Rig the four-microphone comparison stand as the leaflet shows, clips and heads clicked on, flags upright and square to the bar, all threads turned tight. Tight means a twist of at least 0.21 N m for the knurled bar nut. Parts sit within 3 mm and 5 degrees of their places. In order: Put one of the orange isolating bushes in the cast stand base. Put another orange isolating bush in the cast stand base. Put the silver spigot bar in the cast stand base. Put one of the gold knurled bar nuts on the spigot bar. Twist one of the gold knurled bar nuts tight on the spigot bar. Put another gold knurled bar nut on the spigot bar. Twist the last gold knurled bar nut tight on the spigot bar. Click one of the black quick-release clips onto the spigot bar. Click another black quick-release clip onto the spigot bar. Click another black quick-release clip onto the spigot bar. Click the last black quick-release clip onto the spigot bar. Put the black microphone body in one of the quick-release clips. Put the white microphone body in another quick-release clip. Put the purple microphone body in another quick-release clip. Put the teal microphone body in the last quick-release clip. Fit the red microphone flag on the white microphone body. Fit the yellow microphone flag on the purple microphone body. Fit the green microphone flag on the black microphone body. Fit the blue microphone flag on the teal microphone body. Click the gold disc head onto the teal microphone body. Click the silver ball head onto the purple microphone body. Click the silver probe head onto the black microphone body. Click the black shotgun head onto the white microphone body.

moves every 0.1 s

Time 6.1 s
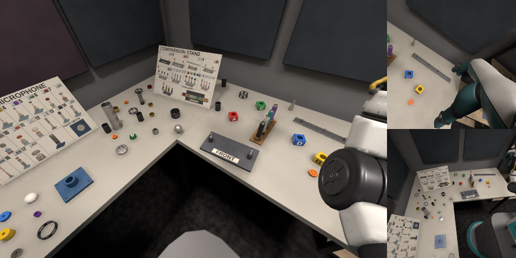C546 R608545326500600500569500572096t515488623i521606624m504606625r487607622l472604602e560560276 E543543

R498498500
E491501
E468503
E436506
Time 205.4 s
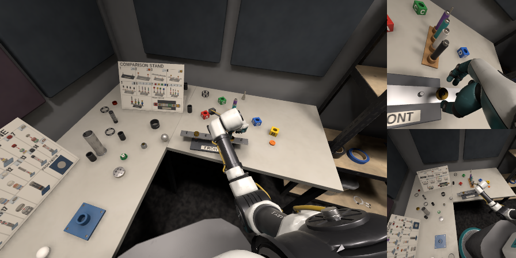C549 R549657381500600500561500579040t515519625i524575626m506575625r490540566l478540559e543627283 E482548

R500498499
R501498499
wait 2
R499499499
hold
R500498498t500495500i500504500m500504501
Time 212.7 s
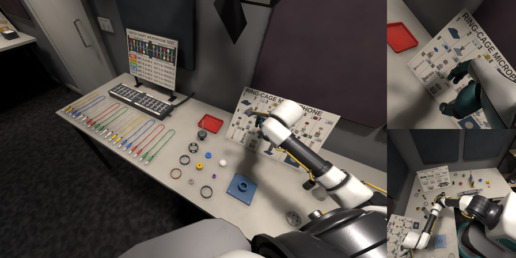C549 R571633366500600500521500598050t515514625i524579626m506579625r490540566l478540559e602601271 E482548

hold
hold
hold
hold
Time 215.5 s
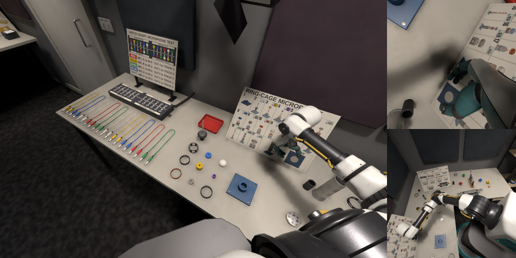C549 R607654347556577470442562552050t515514625i524579626m506579625r490540566l478540559e607592273 E482548

R513503491493486501500
R513502492493486502500
R512502492493486502500
R511502492493486502500
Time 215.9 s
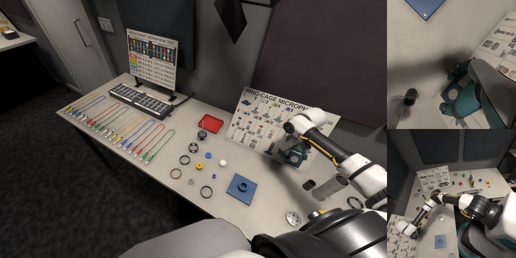C549 R613656344559576474432565534050t515514625i524579626m506579625r490540566l478540559e608590273 E482548

R511502492493486503500
R511502492494487503500
R511501493494486504500
R511501493494486504500
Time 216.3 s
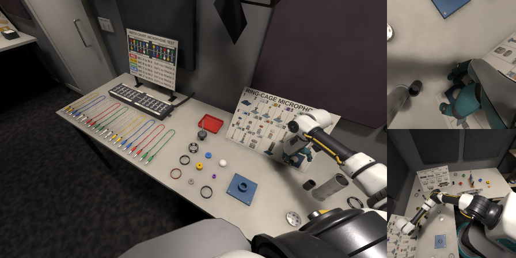C549 R617657341560577479424563515050t515514625i524579626m506579625r490540566l478540559e609589273 E482548

R511501493495486505500
R511501492495486505500
R510500492495486505500
R509500492496486506500
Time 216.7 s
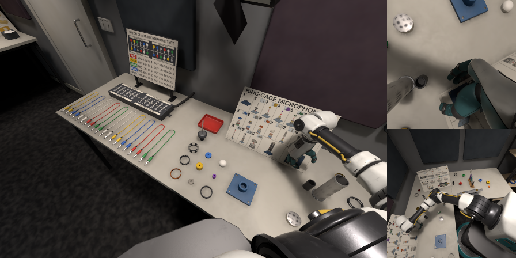C549 R621658339558580485419558496050t515514625i524579626m506579625r490540566l478540559e609587274 E482548

R509500493496485506500
R510500493496485507500
R508500493497485508500
R508500493497485508500
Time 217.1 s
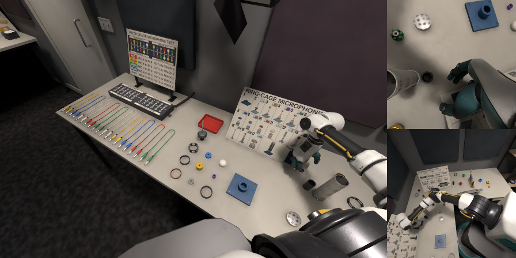C549 R625659337552585492416549477050t515514625i524579626m506579625r490540566l478540559e610585274 E482548

R508499493498485508500
R507499493498485508500
R508498492498485509500
R507500491498485510500
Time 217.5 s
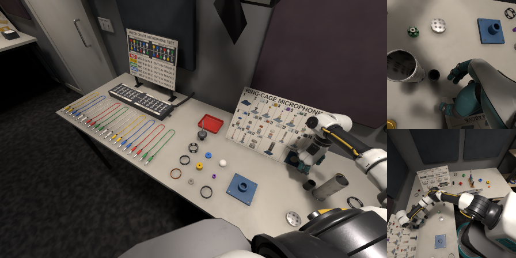C549 R628660335543590500418539459050t515514625i524579626m506579625r490540566l478540559e611583274 E482548

R506500491499486511500
R504500489499486511500
R502501485498487512500
R500502481497489513500
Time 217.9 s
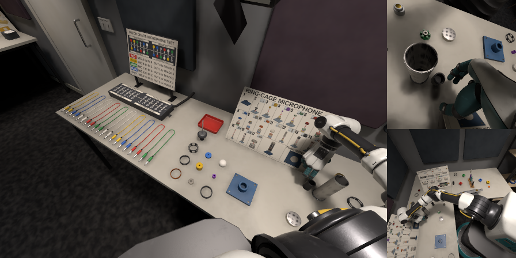C549 R629661331528596504421525444050t515514625i524579626m506579625r490540566l478540559e611582274 E482548

R498503478496492512500
R497503477496495511500
R497502483497498507500
hold
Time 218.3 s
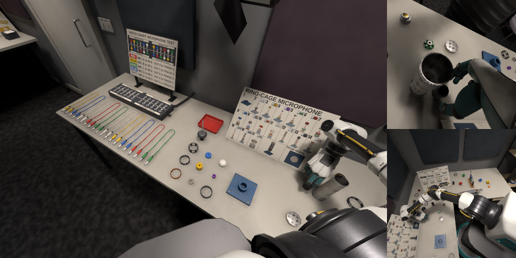C549 R628663324515599502423513438050t515514625i524579626m506579625r490540566l478540559e612580273 E482548

hold
hold
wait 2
R498497498
R497497498
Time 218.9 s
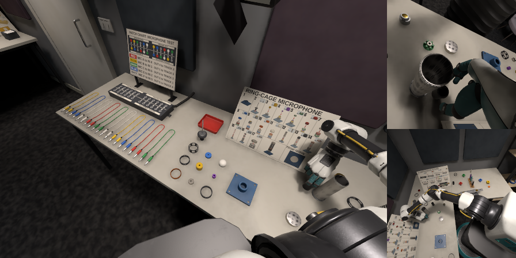C549 R628663323515599501422512438050t515514625i524579626m506579625r490540566l478540559e612580273 E482548

hold
hold
hold
R499505498
R500513497
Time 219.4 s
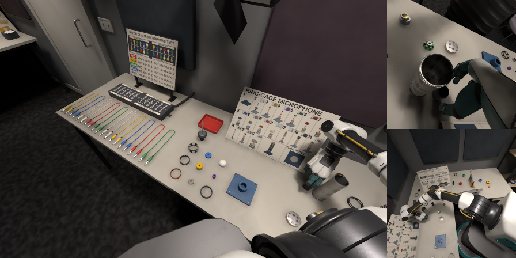C549 R628664323515599501423513438050t515514625i524579626m506579625r490540566l478540559e612580273 E482548

R499519497
R499519498
R499517499
R499514498
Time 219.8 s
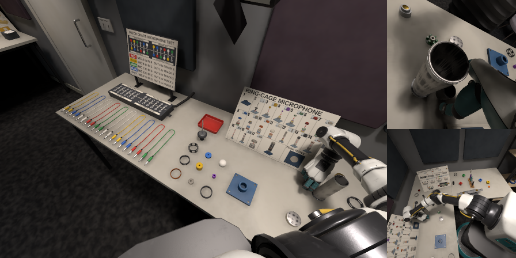C549 R628672323515599501422512438050t515514625i524579626m506579625r490540566l478540559e608590274 E482548

R498508499
hold
hold
hold
Rt500507500i500495500m500495500
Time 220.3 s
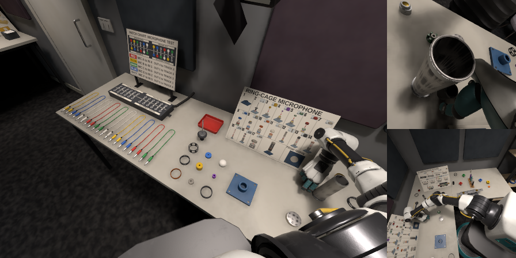C549 R628674323515599501422513438050t515515625i524579626m506579625r490540566l478540559e606592275 E482548

hold
Ri500495500m500495500
Rt500505500i500494500m500495500
Rt500504500i500494500m500495500
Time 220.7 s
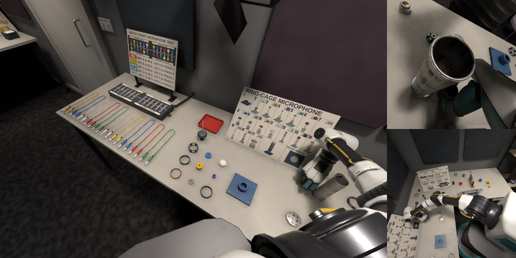C549 R628674323515599501422513438035t515522625i524572626m506572625r490540566l478540559e606592275 E482548

Rt500504500i500494500m500495500
Rt500505500i500494500m500495500
Rt500505500i500494500m500495500
Rt500500499i500499500m500495500
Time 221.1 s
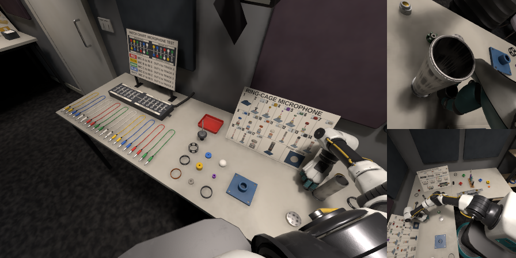C549 R628674323515599501422513438027t515525625i524567626m506567626r490540566l478540559e606592275 E482548

Rt501509498i499496499m500497499
Rt502524492i498489496m500492496r500501498l501500498
Rt504536486i498483494m500486493r500500497
Rt504538484i498481493m499483492l501500497
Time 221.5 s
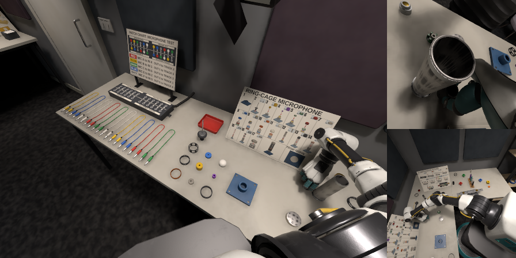C549 R628674323515599501422513438024t515528624i524566625m506567625r490540564l479540557e606592275 E482548

R498495499t504536485i497480493r500500497
R498492499r500500497l500500498
R499484499r500500497l500500498
R498476500r500500497l500500498
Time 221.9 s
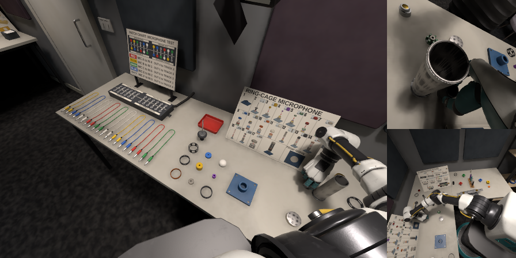C549 R628671323515599501423513438023t515528624i524566625m505566625r490540560l479540555e608590274 E482548

R490468508500504500500
R480464517500509501500r500501497l500501498
R470462527500514502500
R464462533500517502500
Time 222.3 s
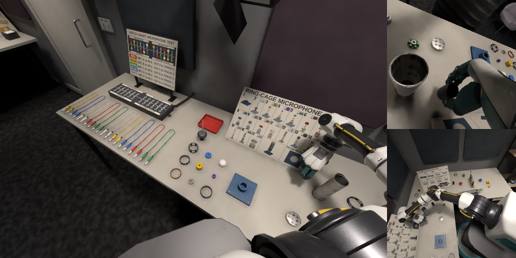C549 R620658330514599500415512448023t515528624i524566625m505566625r490541558l479541552e612580275 E482548

R462462536500518502500r499501499l500501498
R461462537500519502500
R461462537500519502500
R462463536501519502500r500501499
